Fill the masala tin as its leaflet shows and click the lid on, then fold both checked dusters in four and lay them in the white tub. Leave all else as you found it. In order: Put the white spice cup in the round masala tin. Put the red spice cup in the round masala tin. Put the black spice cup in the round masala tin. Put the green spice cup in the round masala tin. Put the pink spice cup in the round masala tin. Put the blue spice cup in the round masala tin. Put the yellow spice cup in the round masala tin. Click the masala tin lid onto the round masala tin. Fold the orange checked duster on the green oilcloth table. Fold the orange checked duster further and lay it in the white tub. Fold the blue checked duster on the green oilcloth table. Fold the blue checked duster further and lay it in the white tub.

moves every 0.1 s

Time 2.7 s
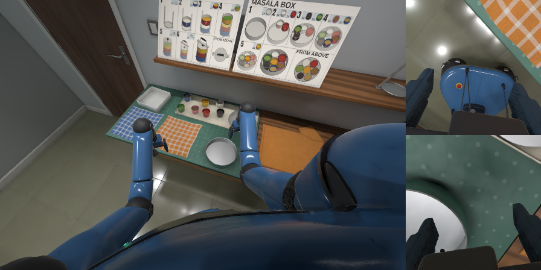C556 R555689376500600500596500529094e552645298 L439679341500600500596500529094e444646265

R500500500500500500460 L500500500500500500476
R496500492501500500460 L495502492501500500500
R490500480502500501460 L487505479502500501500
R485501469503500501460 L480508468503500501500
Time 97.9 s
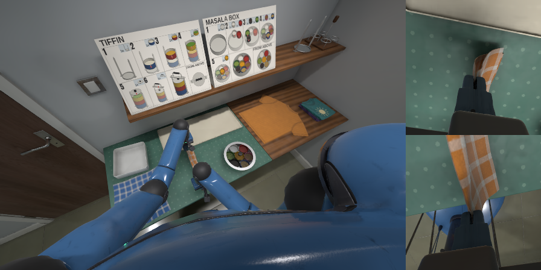C556 R500701300501600500591499543002e562653250 L473701356500600500591500542002e458638279

R475525488 L475525488
R476525488 L476525489
R476525489 L475525489
R475526489 L475526488
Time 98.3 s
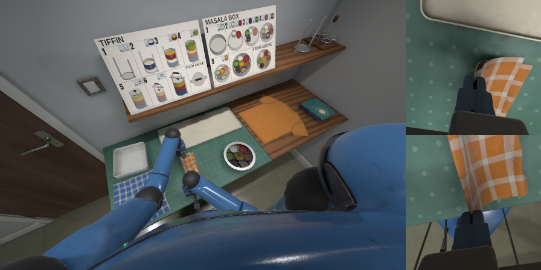C556 R489712295501600500591499542002e558653255 L462712351500600500591500542002e453642273

R475526489 L476526489
R477526489 L476525490
R480523490 L479522490
R483518492500500501534 L484518492500500500534
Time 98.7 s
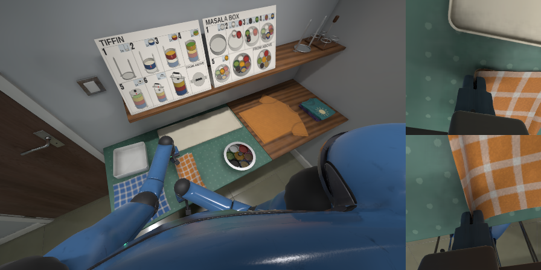C556 R479723290500600500591499542002e553654259 L453723346500600500591500542002e449644269

R490509495 L491510496
R496503498 L496502498
hold
R499499500 L499500499
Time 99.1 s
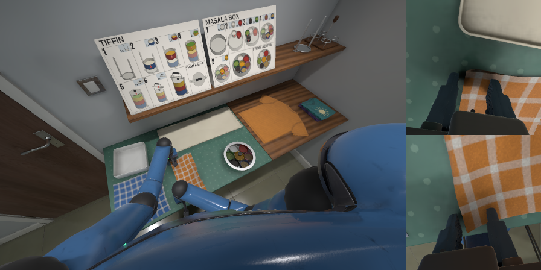C556 R477725289500600500591500543036e550654260 L451725346500600500591500542036e448645269

R498499499 L499500499
R497498499500500500534 L497498499500500500534
R495490498500499500500 L493491496
R494481498500497500500 L489482493500502500500
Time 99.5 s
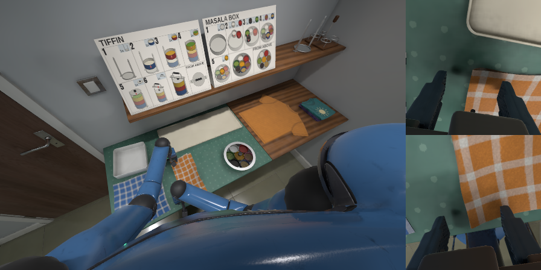C556 R475722289500600500590500544070e550654260 L448722344500600500591500542070e448645267

R503476506500491500500 L489475489501509500500
R514475516501485500500 L491473485501516500500
R519481522501479501500 L494480483501523501500
R519488524501474501500 L496488483501527501500
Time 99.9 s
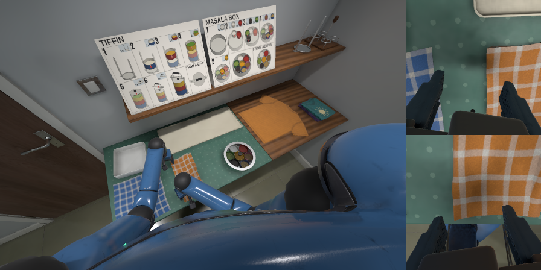C556 R481712296498600501575501566070e552654259 L445712338500600502599500515070e446649258

R520493526501472501500 L498494481501528500500
R519495528502471501500 L500496480502528500500
R516497529502471501500 L502497480502529500500
R513498530501472501500 L505497479501529500500
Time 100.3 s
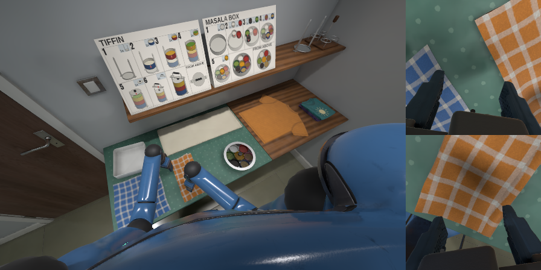C556 R489710309496600501540501592070e554654257 L445710329502600505596500472070e446652248

R509499530501472501500 L509499479501528500500
R507499530501471502500 L513500480501528499500
R504500528501471502500 L515500482501528499500
R501500526501472502500 L517500484501528499500
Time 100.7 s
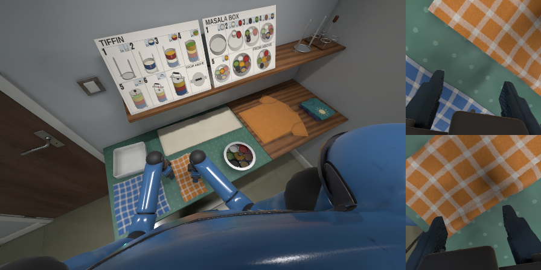C556 R491710321492600499498501600070e549654261 L451710321505600505575500434070e447653238

R500500522500472501500 L517500486501527498500
R499499519500473501500 L517500488501526498500
R499499515501478501500 L514500490501522499500
R499500511501484501500 L511500493501516499500
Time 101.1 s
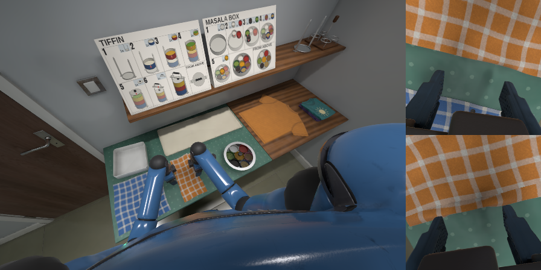C556 R491710329491600496462500592070e545653267 L458710316508600504546500411070e447654233

R499500506500492501500 L506500497500508499500
L502500499
R500500500500500500500 L500500500500500500500
hold
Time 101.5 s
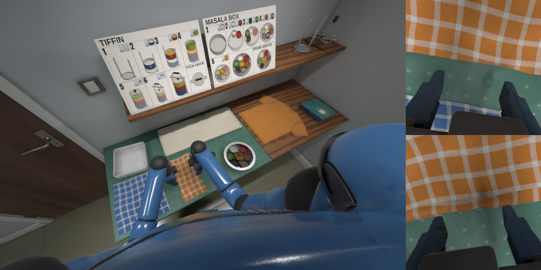C556 R491710330491599496458500591070e544653268 L459710315509600504542500409070e447654233

R499501499 L501501500
R495510499501500498500 L506507503
R491520498502500496500 L511514506500500501500
R488525498503500495500 L512518508
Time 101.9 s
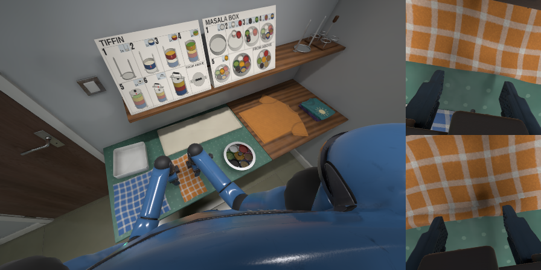C556 R488716330495600498458500591070e542653270 L462715317508600504542500409070e448654235

R488526498503500495500 L512518508499500501500
R491522499502500496500 L509514505
R494516499501500498500 L506510503
R497512499 L502509501
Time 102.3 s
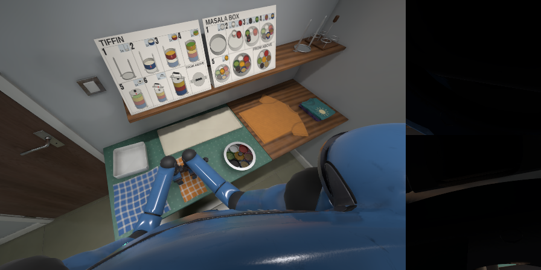C556 R484725329500600500458500591070e539652272 L466721319507600503542500409070e449653239

R499509499 L501508500
R503505500 L500506500
R505501502 L500505500
R506501503500500499500 L500505500
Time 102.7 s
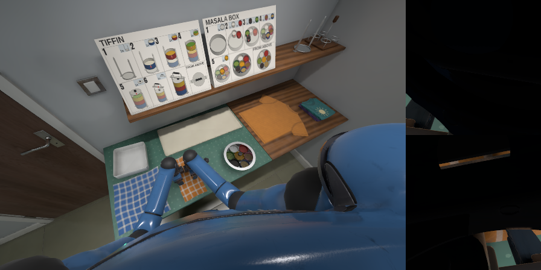C556 R485727329500600500457500591070e539652272 L466723319508600503542500409070e449653239

R506501503 L500504500500500501500
L500502501
hold
hold
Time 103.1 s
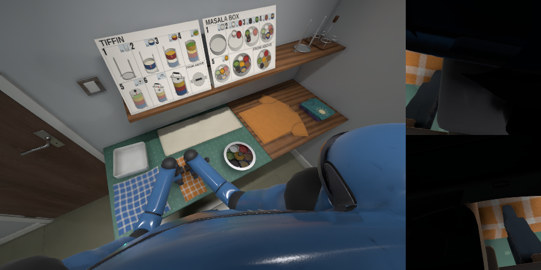C556 R486727330500600500457500590070e539652272 L466725319507600503542500409070e449653240

hold
R503501501498500504500 L500506500
R504500501496500509500 L500511500
R504500502495500511500 L501509498500500500497
